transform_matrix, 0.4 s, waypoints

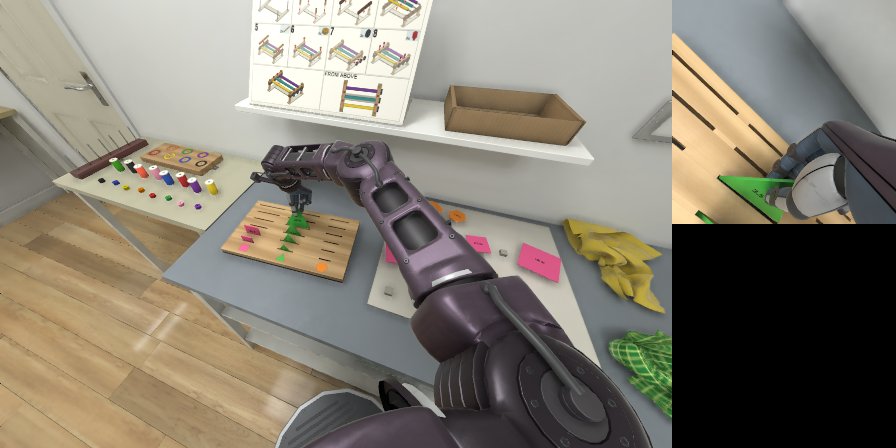R 628 -170 69, -29 16 -94, 65 -69 -32, 0, tips 13 32 105, 20 44 105, 5 45 105, -8 35 51, -18 34 46. Base. Head -28 47. Camera 123 -39 560, 60 -32 -73, -47 -88 0
matrix: 0.698 0.654 -0.291 0.628 0.709 -0.687 0.159 -0.170 -0.096 -0.317 -0.944 0.069; gripper: 0.000; thumb: 0.013 0.032 0.105; index: 0.020 0.044 0.105; middle: 0.005 0.045 0.105; ring: -0.008 0.035 0.051; little: -0.018 0.034 0.046
base: 0.000 0.000 0.000
head: -0.489 0.819

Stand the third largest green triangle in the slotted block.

matrix: 0.716 0.692 -0.095 0.618 0.694 -0.720 -0.003 -0.160 -0.070 -0.063 -0.996 0.065; thumb: 0.014 0.038 0.103; index: 0.019 0.041 0.104; middle: 0.005 0.042 0.103
head: -0.491 0.819
